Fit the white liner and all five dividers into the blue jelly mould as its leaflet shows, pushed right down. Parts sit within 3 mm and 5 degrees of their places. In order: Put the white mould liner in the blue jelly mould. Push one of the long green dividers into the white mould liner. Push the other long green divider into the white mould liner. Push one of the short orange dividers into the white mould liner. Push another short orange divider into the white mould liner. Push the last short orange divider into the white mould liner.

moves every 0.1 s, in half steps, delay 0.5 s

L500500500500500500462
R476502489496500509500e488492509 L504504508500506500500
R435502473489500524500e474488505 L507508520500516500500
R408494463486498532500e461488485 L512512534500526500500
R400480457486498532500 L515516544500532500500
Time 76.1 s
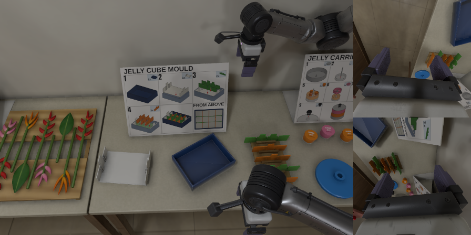C554 R559659421500600500497500600094e633640442 L545675298500600500497500600094e619634265

R397466460487498530500 L518520549500536500500
R398458465489498532500 L518520552500538500500
R405448466493496530500 L517518551500538500500
R416436461493496525500 L518518549500538500500
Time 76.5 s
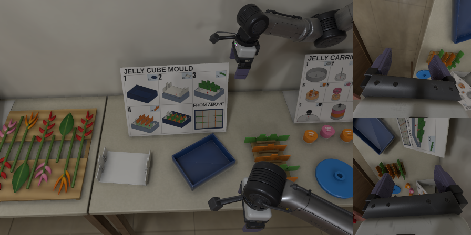C554 R549659418489599495497505600094e630639443 L546676301500600500505500600082e620634265

R429422458493496522500 L518520549500538500500
R444414458495494519500 L520520550501538498500
R455410456495494519500 L520520550501538498500
R459408454494494518500 L518520549500536500500
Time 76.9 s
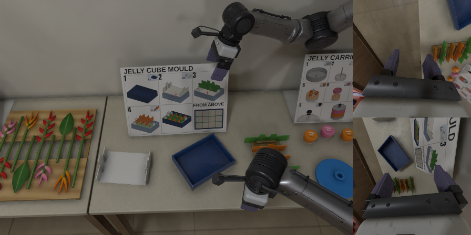C554 R528652409467593486493512599094e619636436 L550681312500600500533500595056e620635268

R466418459494494515500 L518520549500536500500
R474430468496496512500 L518520549502538501500
R482446474497496510500 L518518549500538500500
R487458478498496509500 L520518550500538500500
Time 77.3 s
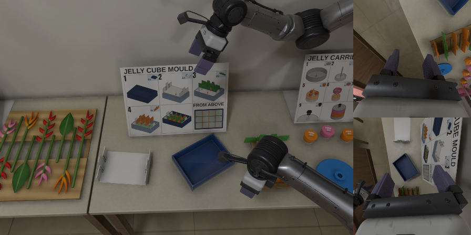C554 R513635400454587481487515598094e607629431 L554685323500600500558500581056e619635272

R491472488 L517518551500538500500
R496488495499500502500 L518520549500536500500
L520520550500536500500
L520520550501538498500
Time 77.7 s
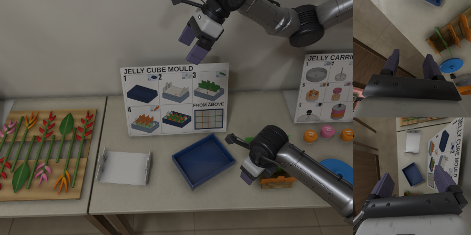C554 R507618392446581476482517597094e599623426 L558689333500600500579500561056e618636277

L518518549501538498500
L518518549500538500500
L518518546502534501500
L516514542502530501500
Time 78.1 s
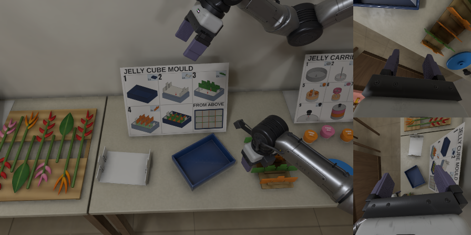C554 R505613390444579475480517597094e596621424 L562694344500600499593500537056e616636283

L511508531500524500500
L507504520500516500500
L504502511500510500500
L502506504
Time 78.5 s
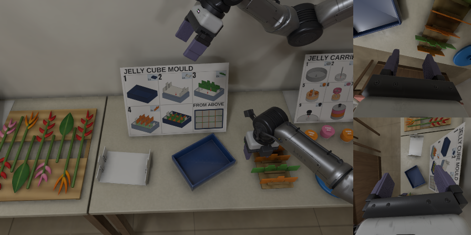C554 R505613390444578475480517597094e596621424 L566698355500600500600500508056e614635290

hold
hold
hold
B503500500
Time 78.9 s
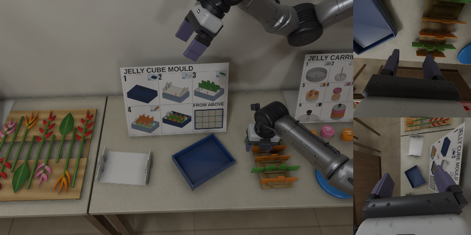C554 R505613390444579475480517597094e596621424 L569700361500600500600500492056e614635295

B510500500
B520500500
B530500500
B539500499
L497500500 B547500499
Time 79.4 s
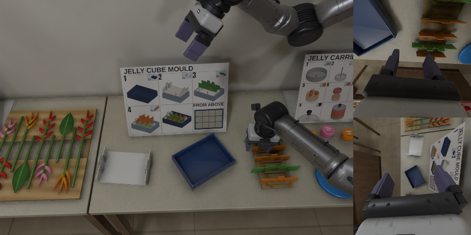C554 R505613390444579475480517597094e596621424 L569700362500600500600500491056e614635296

B553500499
B559500499
B564500499
B567500499
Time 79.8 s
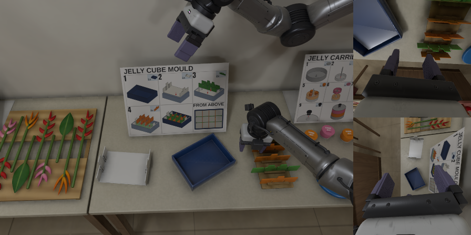C554 R497613389444579475480517597094e588621424 L561700361500600500600500491056e606635296

B568501500
B567501500
B566500499
B563500499
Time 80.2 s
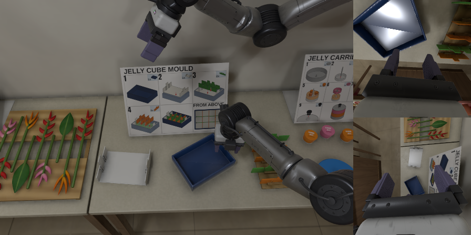C554 R475613389443579475480517597094e566621423 L538701361500600500600500491056e583635296

B559500499
B553500499
B545501499
B537501500
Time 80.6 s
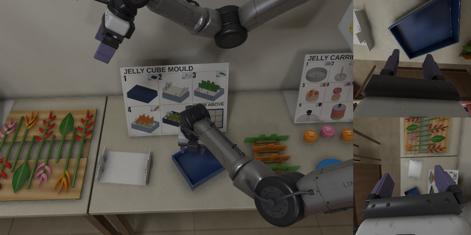C554 R445613388443578475480517597094e536621423 L508700360500600500600500491056e553635295

B529500500
B519500500
hold
hold
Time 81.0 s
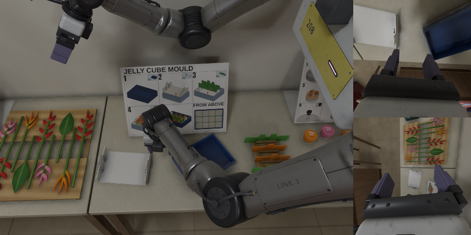C554 R419613389443578475481517597094e510621422 L482700360500600500600500491056e527635295

hold
hold
hold
hold
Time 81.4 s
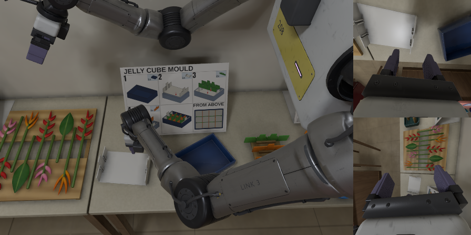C554 R405613389443578475481517597094e497621422 L469700360500600500600500491056e513635294

hold
R500506500 L500506500
R500520500e500518500 L500520500e500518500
R500536500e500536500 L502536501e500536500
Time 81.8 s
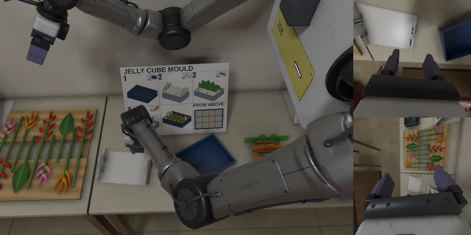C554 R406613388443579475481517597094e497621422 L469700360500600500600500491056e514635294

R500546500e500544500 L501544498e500544500
R500544500e500542500 L500544500e502542501
R500538500e500540500 L500538500e500540500
R500524500e497530500 L500524500e498532496
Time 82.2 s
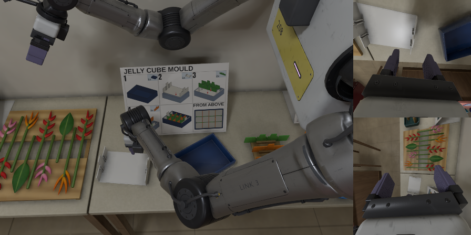C554 R406614388443578475481517597094e497621422 L469701360500600500600500491056e513635294

hold
R500498500
hold
hold
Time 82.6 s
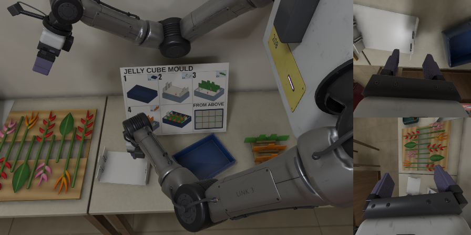C554 R406624388443579475481517597094e497630422 L469711360500600500600500491056e514643294

hold
L504524498500498500464
L505548496
L506554495500498500500
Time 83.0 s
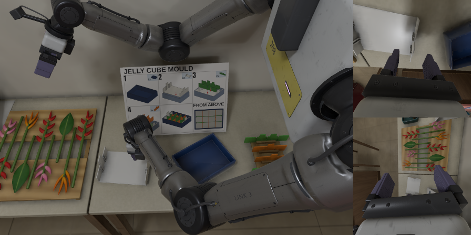C554 R406625388443578475481517597094e497633422 L469713360500600500600500491056e513647294

L502544497
L500530500500500500460
L500516500500500500460
L500506500500500500464
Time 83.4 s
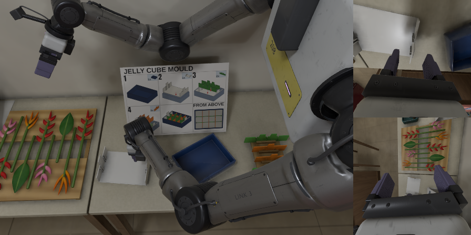C554 R406625388443578475481517597094e497633422 L469716359500600500600500491056e514647295

hold
hold
hold
hold
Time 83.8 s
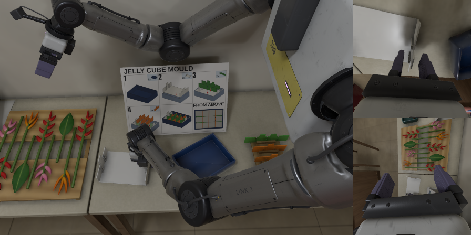C554 R406625388443579475481517597094e497633422 L470725359500600500600500492032e515648298

hold
hold
L500474500
L500446500
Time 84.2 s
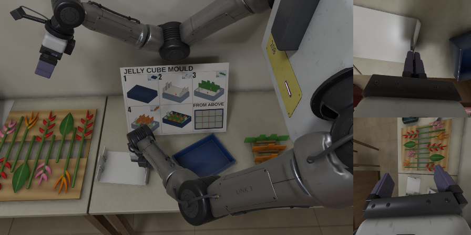C554 R406625388443579475481517597094e497633422 L470725359500600500600500492003e516648299

L502424501
L509418502500498500500
L525430507502492501500
L547452511502488501500
L572478517501484498500
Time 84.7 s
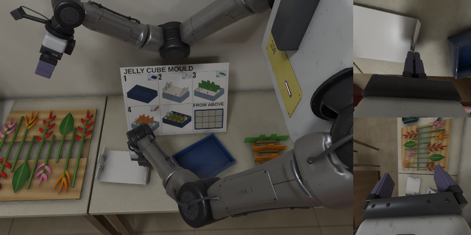C554 R406625388443579475481517597094e497633422 L470721359501600500600499492002e515648298

L590492523501478498500
L599498525501476498500
L602500525504476498500
L602500525504476498500
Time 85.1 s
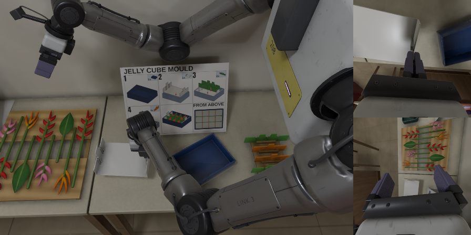C554 R406625388443578475481517597094e497633422 L474706360500600501600500496002e515648291

L602500525501474498500
L602500527501474498500
L602500527502476497500
L602498525504476498500
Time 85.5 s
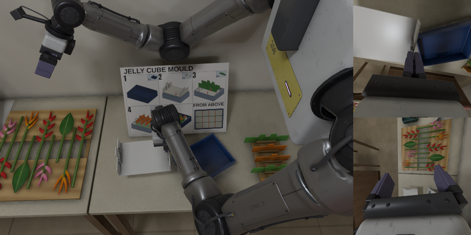C554 R406625388443579475481517597094e497633422 L493704365501600502599499512002e525654289

L600500523501476498500
L593502523501478498500
L580506520501482498500e553506510
L555514514501488498500
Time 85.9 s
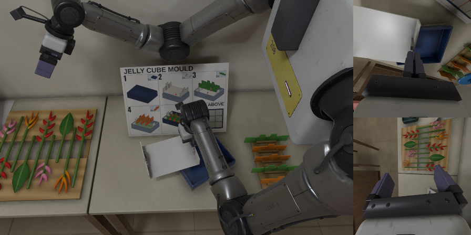C554 R406625388443579475481517597094e497633422 L516704370501600504595497532002e540660291

L531520509500492500500
L513516502
L504510501
L498506499
